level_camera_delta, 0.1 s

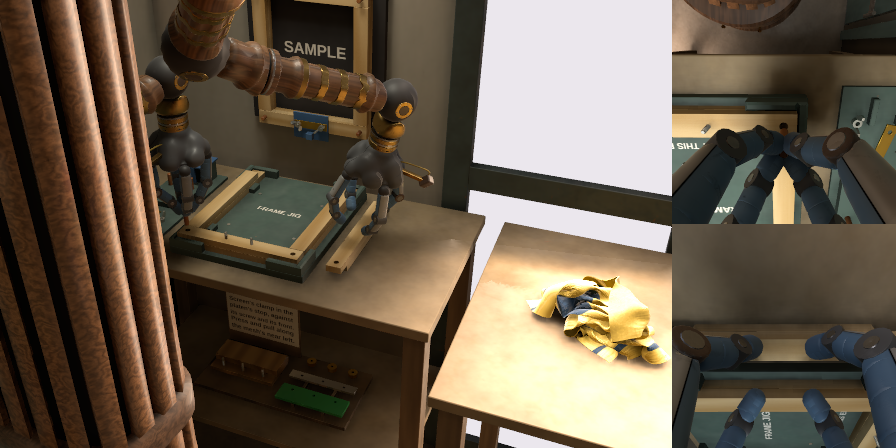R 42 831 1389, -24 97 10, -90 -18 -39, 62, tips 0 -41 179, 40 0 179, 0 41 178, -41 0 179. L -324 796 1377, 0 100 -1, -92 0 -38, 3, tips 0 11 178, 11 0 178, 0 -12 179, -11 0 178. Base. Camera 895, -1 52 85, 100 1 0

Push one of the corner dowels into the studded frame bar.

R500500500500500500501t500500500i501500500m500500500r500500499 L500503500500500500497t498479486i468499476m500535473r535499472 B500500500
